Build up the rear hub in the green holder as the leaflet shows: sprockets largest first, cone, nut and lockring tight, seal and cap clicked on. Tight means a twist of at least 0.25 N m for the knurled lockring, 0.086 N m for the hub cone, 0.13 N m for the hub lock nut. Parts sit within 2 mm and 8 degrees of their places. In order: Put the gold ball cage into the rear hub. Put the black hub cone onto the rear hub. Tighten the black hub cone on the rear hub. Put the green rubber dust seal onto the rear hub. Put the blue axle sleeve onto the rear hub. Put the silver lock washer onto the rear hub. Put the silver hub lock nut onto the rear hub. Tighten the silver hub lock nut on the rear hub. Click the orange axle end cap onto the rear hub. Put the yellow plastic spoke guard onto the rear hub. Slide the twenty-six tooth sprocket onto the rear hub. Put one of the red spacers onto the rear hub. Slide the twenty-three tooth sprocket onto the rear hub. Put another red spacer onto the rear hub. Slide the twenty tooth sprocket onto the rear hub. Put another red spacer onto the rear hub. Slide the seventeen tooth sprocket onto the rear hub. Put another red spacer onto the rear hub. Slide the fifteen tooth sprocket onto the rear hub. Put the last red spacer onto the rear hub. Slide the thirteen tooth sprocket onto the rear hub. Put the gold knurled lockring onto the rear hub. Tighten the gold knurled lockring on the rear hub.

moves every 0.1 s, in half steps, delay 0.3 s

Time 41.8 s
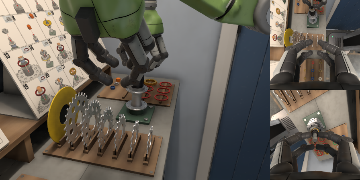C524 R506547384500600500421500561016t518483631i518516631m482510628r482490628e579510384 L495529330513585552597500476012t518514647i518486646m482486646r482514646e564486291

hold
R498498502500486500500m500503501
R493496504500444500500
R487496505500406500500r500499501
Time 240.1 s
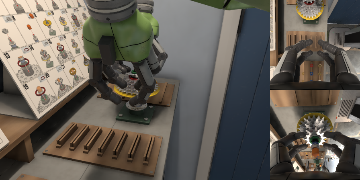C524 R503550380496597477597498475042t519471631i518529631m482529632r482472631e582498387 L498540336511591541597500475012t519515647i518486647m482486647r482515647e566496294

hold
Rt500505499
hold
hold
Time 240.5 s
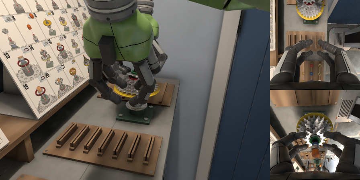C524 R503550380496597477597498475041t519472631i518529630m482529630r482472631e582498387 L499540336511591541597500475012t519515647i518486647m482486647r482515647e566496294

R502500500502498500500
R504498497514498499500
R504494497524500497500
R501492496522500497500
R501494494516500497500
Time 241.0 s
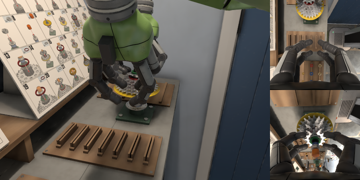C524 R503550380497598481597499476041t519472631i518529630m482529630r482472631e582498387 L499540336511591541597500475012t519515647i518486647m482486647r482515647e566496294

R501498496
R501500496
R501500496502500500500
R504502497504500499500
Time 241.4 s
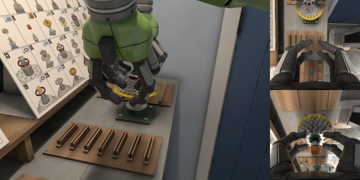C524 R503549380499600492597499476041t519472631i518528630m482529630r482472631e581497384 L499540336511591541597500475012t519515647i518486647m482486647r482515647e566496294

R504504497510500498500
R502506500512500498500
R502504500510500498500
R502506500504498501500
